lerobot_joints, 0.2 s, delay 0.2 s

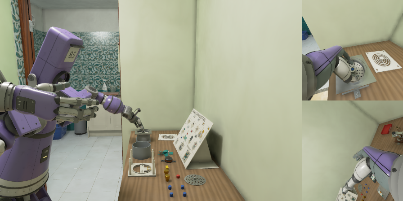R joints 46 66 36 113 98 -76 103, 427 -342 1379, 43 90 2, 84 -40 -36, 96, tips 15 -12 123, 21 106 124, 4 106 125, -13 107 122. L joints 80 103 -91 79 49 -35 128, 309 777 954, 51 12 -85, 26 -97 1, 26, tips 15 -18 125, 15 -76 126, 7 -42 69, -10 -41 62. Torso joints 464. Base. Camera 716 -848 1455, -20 97 -16, 98 20 -1
{"right_j1.pos": 46.3, "right_j2.pos": 65.8, "right_j3.pos": 36.2, "right_j4.pos": 112.8, "right_j5.pos": 98.2, "right_j6.pos": -76.5, "right_j7.pos": 102.7, "right_grip.pos": 100, "right_thumb_x.pos": 14.9, "right_thumb_y.pos": -12.0, "right_thumb_z.pos": 123.1, "right_index_x.pos": 21.1, "right_index_y.pos": 105.6, "right_index_z.pos": 124.2, "right_middle_x.pos": 3.9, "right_middle_y.pos": 106.3, "right_middle_z.pos": 125.3, "right_ring_x.pos": -12.5, "right_ring_y.pos": 106.7, "right_ring_z.pos": 121.6, "left_j1.pos": 79.7, "left_j2.pos": 103.3, "left_j3.pos": -91.5, "left_j4.pos": 78.8, "left_j5.pos": 48.8, "left_j6.pos": -34.7, "left_j7.pos": 128.0, "left_grip.pos": 27, "left_thumb_x.pos": 15.3, "left_thumb_y.pos": -17.6, "left_thumb_z.pos": 124.6, "left_index_x.pos": 15.1, "left_index_y.pos": -75.5, "left_index_z.pos": 125.5, "left_middle_x.pos": 6.7, "left_middle_y.pos": -42.3, "left_middle_z.pos": 69.0, "left_ring_x.pos": -10.0, "left_ring_y.pos": -41.1, "left_ring_z.pos": 62.3, "t1.pos": 464.1, "forward.pos": 0.0, "left.pos": 0.0, "turn_left.pos": 0.0}

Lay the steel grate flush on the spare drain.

{"right_j1.pos": 46.4, "right_j2.pos": 66.0, "right_j3.pos": 36.2, "right_j4.pos": 112.8, "right_j5.pos": 98.4, "right_j6.pos": -76.4, "right_j7.pos": 102.8, "right_grip.pos": 100, "right_thumb_x.pos": 14.9, "right_thumb_y.pos": -12.0, "right_thumb_z.pos": 123.1, "right_index_x.pos": 21.1, "right_index_y.pos": 105.6, "right_index_z.pos": 124.3, "right_middle_x.pos": 3.9, "right_middle_y.pos": 106.3, "right_middle_z.pos": 125.3, "right_ring_x.pos": -12.6, "right_ring_y.pos": 106.7, "right_ring_z.pos": 121.6, "left_j1.pos": 84.4, "left_j2.pos": 106.0, "left_j3.pos": -86.5, "left_j4.pos": 98.2, "left_j5.pos": 41.0, "left_j6.pos": -51.2, "left_j7.pos": 135.5, "left_grip.pos": 29, "left_thumb_x.pos": 15.3, "left_thumb_y.pos": -16.3, "left_thumb_z.pos": 124.5, "left_index_x.pos": 15.2, "left_index_y.pos": -76.4, "left_index_z.pos": 125.5, "left_middle_x.pos": 5.7, "left_middle_y.pos": -43.4, "left_middle_z.pos": 74.0, "left_ring_x.pos": -10.0, "left_ring_y.pos": -40.5, "left_ring_z.pos": 64.9, "t1.pos": 463.3, "forward.pos": 0.0, "left.pos": 0.2, "turn_left.pos": 0.0}
